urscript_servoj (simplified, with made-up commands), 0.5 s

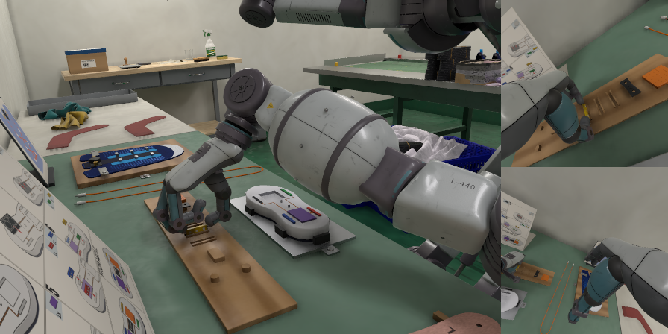R joints 126 48 -56 118 -105 107 -119, 654 -171 439, 0 0 -100, 100 0 0, 119, tips 21 -14 152, 30 130 154, 6 130 155. L joints 78 34 -53 113 23 -96 66, 745 107 18, 2 1 -100, -97 -22 -2, 18, tips 24 -31 134, 26 -85 136, 9 -54 92. Torso joints 378. Camera 795 776 351, -21 -92 -32, -97 24 -7
right: servoj([2.1938, 0.8442, -0.9796, 2.0613, -1.8377, 1.8588, -2.0724])
right: rq_move(0)
right: set_thumb([0.021, -0.014, 0.152])
right: set_index([0.030, 0.130, 0.154])
right: set_middle([0.006, 0.130, 0.155])
left: servoj([1.3547, 0.5997, -0.9327, 1.9667, 0.3984, -1.6736, 1.1505])
left: rq_move(217)
left: set_thumb([0.024, -0.031, 0.134])
left: set_index([0.026, -0.085, 0.136])
left: set_middle([0.009, -0.054, 0.092])
set_torso([0.378])

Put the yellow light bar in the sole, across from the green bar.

left: servoj([1.3649, 0.6050, -0.9227, 1.9842, 0.4111, -1.6806, 1.1350])
left: rq_move(248)
left: set_thumb([0.024, -0.035, 0.132])
left: set_index([0.026, -0.079, 0.134])
left: set_middle([0.009, -0.055, 0.086])
